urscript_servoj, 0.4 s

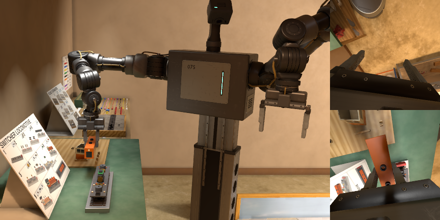R joints 97 75 -112 132 -77 -9 113, 334 -437 131, 0 0 -100, -54 84 0, 38. L joints -30 140 31 120 -58 30 155, 440 366 349, 0 0 -100, 0 100 0, 110. Torso joints 804. Base. Camera 1477 489 605, -88 -44 -21, -45 89 4
servoj([1.6883, 1.3015, -1.9585, 2.3014, -1.3477, -0.1586, 1.9723]) # right
rq_move(168) # right
servoj([-0.5217, 2.4384, 0.5362, 2.1003, -1.0167, 0.5220, 2.7116]) # left
rq_move(0) # left
set_torso([0.804])
set_base([0.000, 0.000, 0.0000])

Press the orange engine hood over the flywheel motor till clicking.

servoj([1.7244, 0.9995, -1.9866, 2.1861, -1.2873, -0.0936, 2.1508]) # right
rq_move(195) # right
set_base([0.000, 0.000, 0.0004])
